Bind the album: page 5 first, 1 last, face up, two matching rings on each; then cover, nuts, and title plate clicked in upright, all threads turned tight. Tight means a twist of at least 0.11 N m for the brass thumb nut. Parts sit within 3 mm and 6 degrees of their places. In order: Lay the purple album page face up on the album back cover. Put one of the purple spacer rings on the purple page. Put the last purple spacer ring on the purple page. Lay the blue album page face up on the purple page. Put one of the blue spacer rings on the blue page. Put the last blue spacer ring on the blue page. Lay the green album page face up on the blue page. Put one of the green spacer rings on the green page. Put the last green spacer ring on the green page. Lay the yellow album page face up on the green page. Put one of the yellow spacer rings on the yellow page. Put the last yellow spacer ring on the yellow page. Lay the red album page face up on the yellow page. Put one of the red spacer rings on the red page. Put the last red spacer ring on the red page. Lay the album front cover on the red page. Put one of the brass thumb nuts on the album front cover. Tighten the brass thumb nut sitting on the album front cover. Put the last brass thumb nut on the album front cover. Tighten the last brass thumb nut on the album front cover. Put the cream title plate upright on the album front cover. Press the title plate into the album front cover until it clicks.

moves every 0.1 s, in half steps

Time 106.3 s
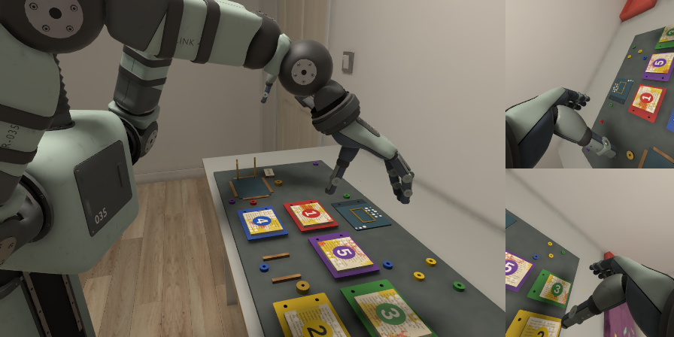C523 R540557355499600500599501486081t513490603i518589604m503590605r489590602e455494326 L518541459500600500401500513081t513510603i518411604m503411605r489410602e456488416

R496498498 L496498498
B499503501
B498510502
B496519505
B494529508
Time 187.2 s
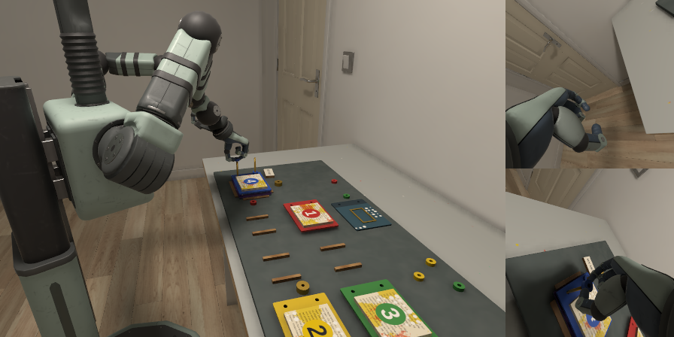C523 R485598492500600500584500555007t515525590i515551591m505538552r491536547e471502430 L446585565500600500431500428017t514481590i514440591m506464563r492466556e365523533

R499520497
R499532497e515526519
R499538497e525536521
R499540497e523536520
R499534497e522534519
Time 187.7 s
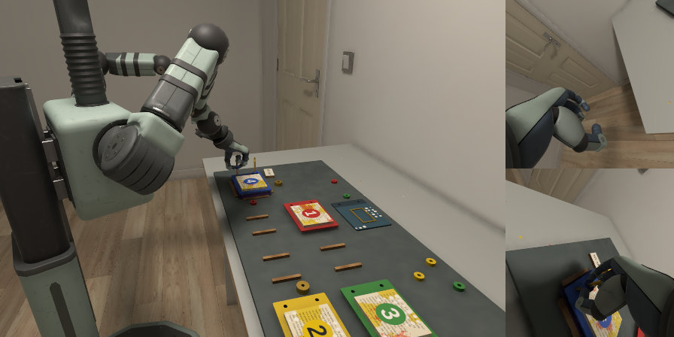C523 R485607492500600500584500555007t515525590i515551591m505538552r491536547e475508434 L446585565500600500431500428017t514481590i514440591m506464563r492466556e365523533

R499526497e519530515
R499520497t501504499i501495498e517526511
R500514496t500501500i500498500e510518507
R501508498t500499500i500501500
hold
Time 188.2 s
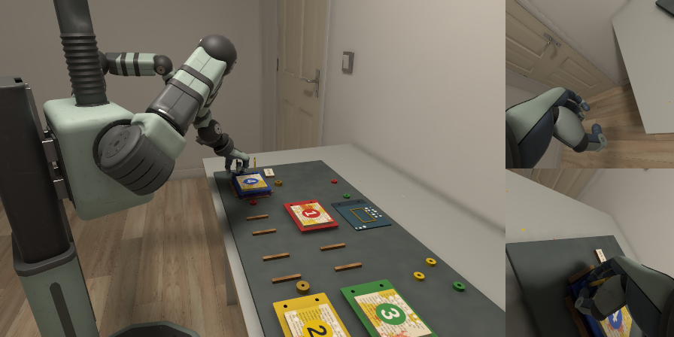C523 R485612492500600500584500555008t515525590i515552592m505538552r491536547e478513436 L446585565500600500431500428017t514481590i514440591m506464563r492466556e365523533

R499500497t500499499i500501499
Rt500499500
Rt499496500i499503500
Rt499494501i499507500m500499503r500499502
Rt499496500i499506500m500499506r500499504
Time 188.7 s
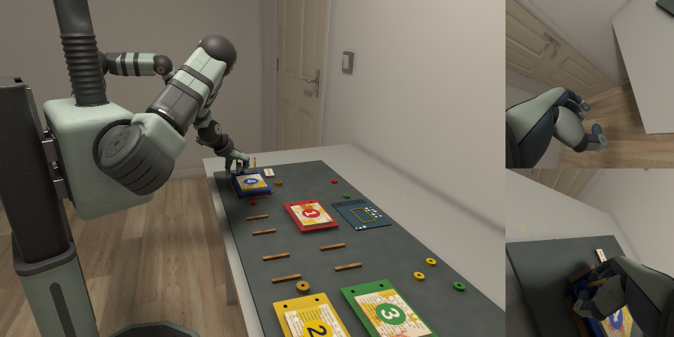C523 R485612491500600500584500555014t514521590i514556591m505537553r492536547e478513436 L446585565500600500431500428017t514481590i514440591m506464563r492466556e365523533

R499494497t500499500i500503500m500499507r500499504
R500484496m500500506r500499505
R506472489m500500504r500499504
R516462470r500499504
R531458451
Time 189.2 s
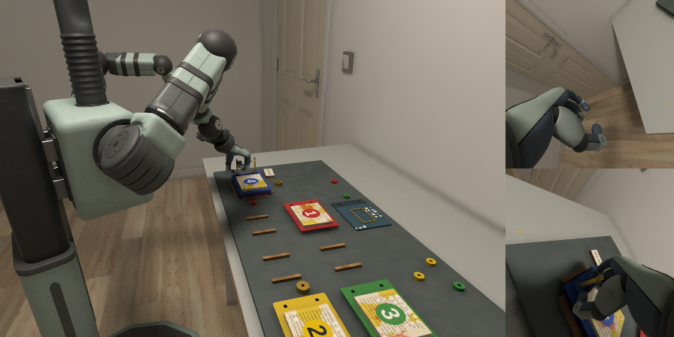C523 R487607489500600500584500555016t514519590i514559591m505536561r492534554e479509432 L446585565500600500431500428017t514481590i514440591m506464563r492466556e365523533

R545464429m500500501
R555476416500502500500
R561488408500506500500
R564494407498508499500e550492425
R563498409498508499500
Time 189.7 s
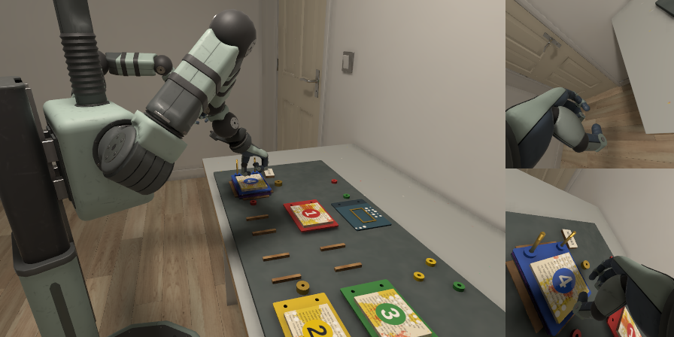C523 R501602468500600500586500552016t514519590i514559591m505536562r492534555e490503413 L446585565500600500431500428017t514481590i514440591m506464563r492466556e365523533

R563498409500508500500
R564498407500508500500
R562498406500508500500
R561498404501508498500
R559498404501508498500e525522386
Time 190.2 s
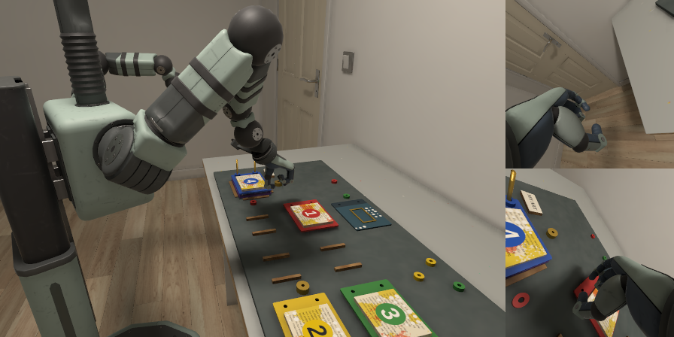C523 R517601445500600500589500546016t514519590i514559591m505536562r492534555e500503387 L446585565500600500431500428017t514481590i514440591m506464563r492466556e364523533

R557498403500508500500e519530381
R553498402500508500500e508536377
R553498399500510500500e497542376
R549498397498510499500e486552374
R546498398499508497500
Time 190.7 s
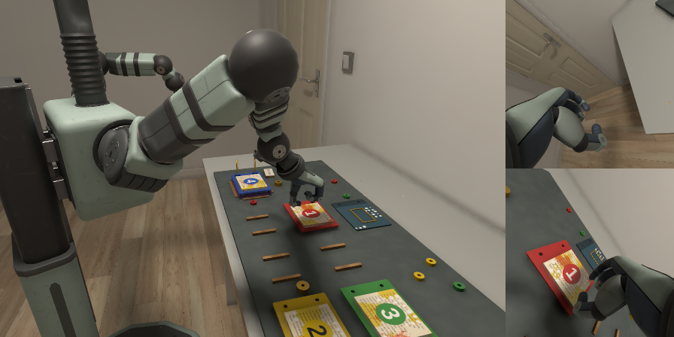C523 R531601419500600500592500539016t514519590i514559591m505536562r492534555e501514354 L447585565500600500431500428017t514481590i514440591m506464563r492466556e364523533

R541498399501508498500e474590376
R534498412500506500500e478620390
R527500426500506500500
R522500435
R515498447498504499500
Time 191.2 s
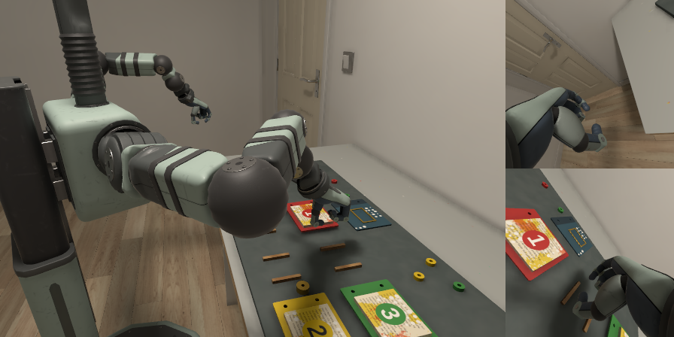C523 R540601398500600501594499534016t514519590i514559591m505536562r492534555e496549328 L447585565500600500431500428017t514481590i514440591m506464563r492466556e365523533

R509498462498504499500e490556490
R506498472498504499500e489518492
R505500471e484506487
R506498472500502500500e484502487
R506498472500502500500
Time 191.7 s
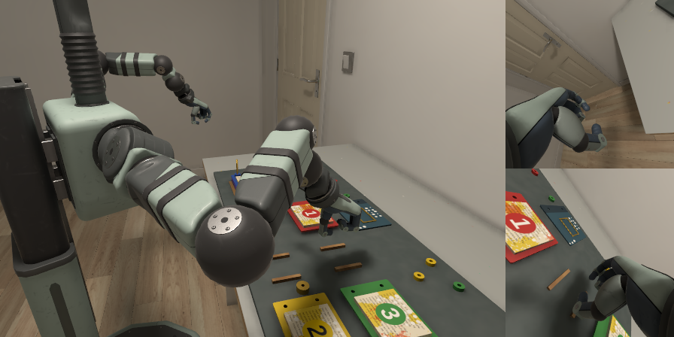C523 R542601390500600500595500532016t514519590i514559591m505536562r492534555e492558325 L446585565500600500431500428017t514481590i514440591m506464563r492466556e365523533

R508496473
R507498470498504499500
R514498444500506500500e471518482
R523498415500506500500e454524472
R528500394500508500500e447522471
